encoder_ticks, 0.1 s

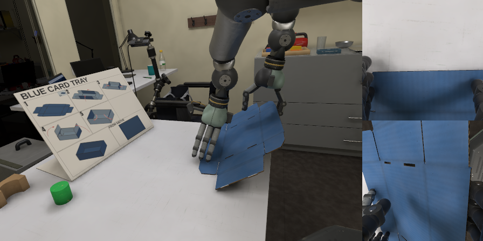R joints 109 14 -118 126 -64 -11 11, 416 -47 848, 22 2 -98, -97 -13 -22, 86, tips 0 -53 145, 23 51 147, 0 51 146, -23 51 146. L joints 90 18 -114 92 -65 -16 -104, 568 87 761, 25 5 -97, 5 -100 -4, 126, tips 0 75 145, 23 -74 147, 0 -74 147, -23 -74 147. Torso joints 679. Base. Camera 344 723 1127, 41 -83 -37, -91 -41 -9
3283,2204,705,3477,1324,1927,2169,86,0,-53,145,23,51,147,0,51,146,-23,51,146,3069,2254,751,3097,1314,1864,869,126,0,75,145,23,-74,147,0,-74,147,-23,-74,147,679,0,0,2048

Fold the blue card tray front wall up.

3217,2126,627,3528,1318,1712,2293,86,0,-53,145,23,51,147,0,51,147,-23,50,147,3071,2264,755,3110,1321,1863,871,126,0,72,147,23,-74,147,0,-74,147,-23,-58,151,679,0,0,2048
